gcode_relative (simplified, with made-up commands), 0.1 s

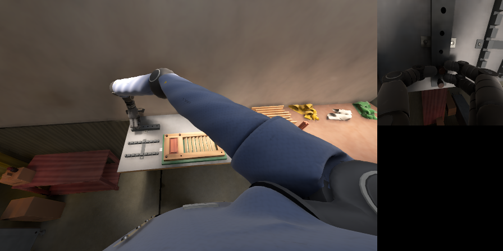R 863 208 38, -21 4 -98, -96 18 21, 13, tips 0 -18 159, 15 17 160, -15 17 160. Base. Head -15 50. Camera 134 -20 837, 61 -17 -77, -26 -97 0

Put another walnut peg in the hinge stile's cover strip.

G91 G1 X0.0 Y0.0 Z0.0 A0.0 B0.0 C0.0 S4.2
M100 (thumb) 0.0 3.1 -0.1
M100 (index) 0.0 -2.1 -0.1
M100 (middle) 0.0 -2.1 -0.1
